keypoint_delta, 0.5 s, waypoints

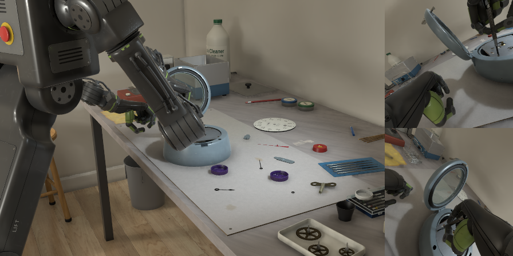R -71 438 1381, 6 100 5, 66 -7 75, 0, tips 17 35 106, 19 53 108, 6 45 62, -10 43 56, -22 42 50. L -172 528 1507, 37 93 -1, -79 31 -53, 3, tips 17 -34 107, 18 -60 107, 6 -43 74, -10 -40 66, -21 -39 59. Base. Camera 554, -1 33 94, 100 4 0

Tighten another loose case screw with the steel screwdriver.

R498502503496500494511500491t502512494i502488492m500500500r500500500l500500500 L500500501496502497504499501t500500500i500500500m500500500r500500499l500500500 B500500500
